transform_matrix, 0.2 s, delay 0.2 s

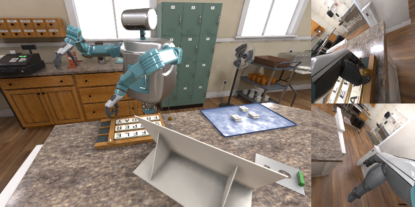R 421 -343 314, 0 0 -100, 100 0 0, 96, tips 15 -12 123, 21 106 124, 4 106 125. L 408 32 55, -1 0 -100, -100 10 1, 13, tips 15 -27 124, 15 -66 126, 6 -43 74. Base. Camera 864 675 542, -72 -51 -48, -57 82 -1
right matrix: 0.000 1.000 0.002 0.421 1.000 0.000 0.000 -0.343 0.000 0.002 -1.000 0.314; gripper: 0.096; thumb: 0.015 -0.012 0.123; index: 0.021 0.106 0.124; middle: 0.004 0.106 0.125
left matrix: -0.098 -0.995 -0.007 0.408 -0.995 0.098 0.003 0.032 -0.002 0.007 -1.000 0.055; gripper: 0.013; thumb: 0.015 -0.027 0.124; index: 0.015 -0.066 0.126; middle: 0.006 -0.043 0.074
base: 0.000 0.000 0.000

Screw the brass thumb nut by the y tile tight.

right matrix: -0.001 1.000 0.003 0.421 1.000 0.001 0.000 -0.342 0.000 0.003 -1.000 0.314
left matrix: -0.326 -0.945 -0.002 0.409 -0.945 0.326 -0.001 0.031 0.001 0.001 -1.000 0.055; gripper: 0.000; thumb: 0.017 -0.047 0.119; index: 0.018 -0.047 0.119; middle: 0.006 -0.043 0.070
